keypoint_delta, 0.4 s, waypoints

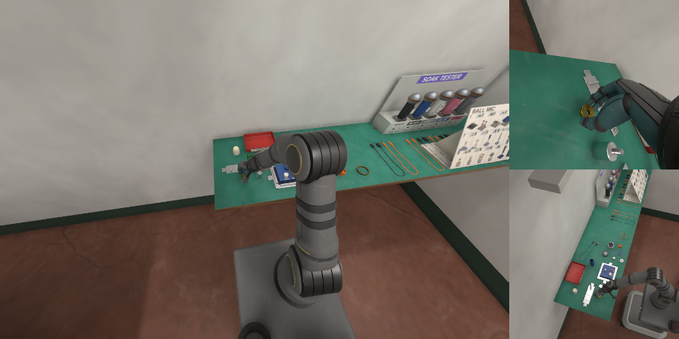R -47 647 486, 0 100 0, -62 0 78, 21, tips 13 21 105, 20 55 105, 5 54 105. Base. Camera 1469, 0 78 63, 100 0 0

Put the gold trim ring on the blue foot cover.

R579455520484500508515500492t501507499i499496499m500497499 B500500500
